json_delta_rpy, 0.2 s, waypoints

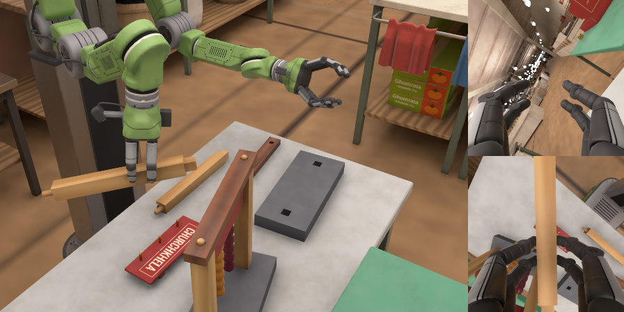R 464 -372 261, -4 -12 -99, -63 77 -7, 23, tips 18 -18 146, 18 21 146, -18 21 146, -18 -18 146. L 645 138 268, 100 -9 4, 0 -48 -88, 51, tips 18 33 147, 18 -34 147, -18 -34 147, -18 34 147. Base. Camera 1057 -936 873, -45 67 -59, 83 55 -1

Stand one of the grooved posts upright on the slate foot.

{"right": {"position": {"x": 9.6, "y": 59.6, "z": -4.8}, "rotation": {"roll": 1.7, "pitch": -0.5, "yaw": -7.5}, "grip": 0.07, "thumb": {"thumb_x": 0.0, "thumb_y": 28.1, "thumb_z": -14.1}, "index": {"index_x": 0.0, "index_y": -44.1, "index_z": -27.1}, "middle": {"middle_x": 0.0, "middle_y": -44.0, "middle_z": -27.0}, "ring": {"ring_x": 0.0, "ring_y": 41.8, "ring_z": -26.3}}, "left": {"position": {"x": -9.7, "y": -28.7, "z": 6.5}, "rotation": {"roll": 6.4, "pitch": -6.3, "yaw": -10.4}, "thumb": {"thumb_x": 0.0, "thumb_y": 0.2, "thumb_z": 0.0}, "index": {"index_x": 0.0, "index_y": -0.5, "index_z": 0.3}, "middle": {"middle_x": 0.0, "middle_y": -0.5, "middle_z": 0.3}, "ring": {"ring_x": 0.0, "ring_y": 0.5, "ring_z": 0.3}}}
